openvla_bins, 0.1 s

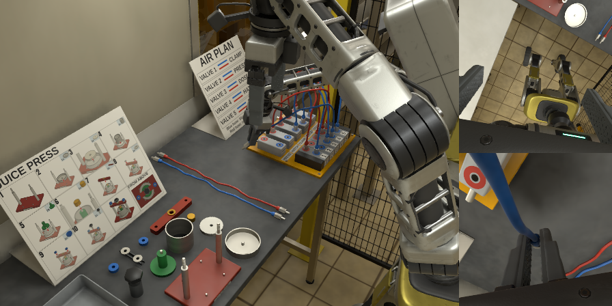R 73 -42 1482, -18 72 67, 25 69 -68, 12. L 63 -90 767, 0 80 60, 35 -56 75, 110. Base. Camera 952, 0 -80 -60

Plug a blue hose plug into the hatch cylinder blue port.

134 124 123 137 128 105 0 128 128 128 128 128 128 255 128 128 128
